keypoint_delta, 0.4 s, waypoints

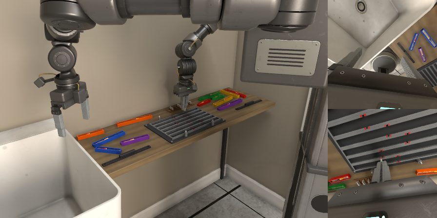R 89 538 1244, -5 100 7, -79 0 -61, 3. L -281 372 739, 0 100 0, 33 0 94, 110. Base. Camera 597, -1 41 91, 100 2 0

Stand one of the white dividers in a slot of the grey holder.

R504517486497500496504500502 L500500500 B500500500
